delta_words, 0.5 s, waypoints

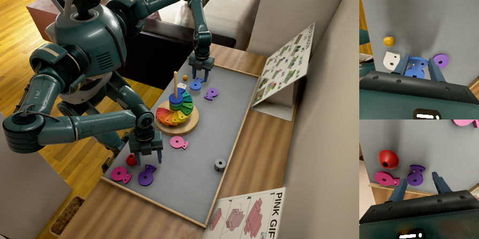R -115 755 416, 2 98 -21, 99 0 12, 66. L 97 757 878, -1 100 -3, 91 0 -42, 49. Base. Camera 1564, 0 78 63, 100 1 0

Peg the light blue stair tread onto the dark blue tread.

R right 0 tipaway 0 L left 16 up 76 near 19 cw 54 close 10 B500500500
